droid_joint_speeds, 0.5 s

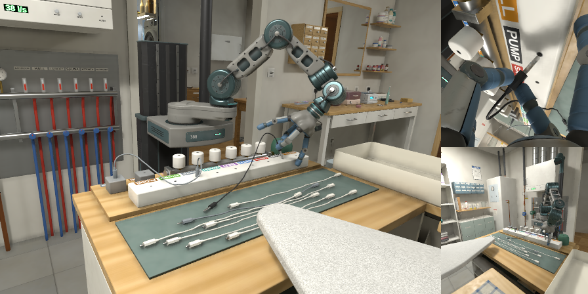R joints -42 2 39 100 25 80 61, 398 226 892, -44 -47 -77, 73 -69 0, 8, tips 0 -14 157, 97 0 156, 0 13 156, -98 0 155. Torso joints 588. Base. Camera 1155 -541 1180, -80 53 -28, 54 84 4

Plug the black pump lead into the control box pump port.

[-0.03, 0.05, -0.01, -0.01, -0.06, -0.05, 0.04, 1.00, 0.000, 0.000, 0.000, 0.000, 0.000, 0.000, 0.000, -0.002, -0.002, 0.000, 0.000, 0.000, 0.000, 0.000, 0.000, 0.000]
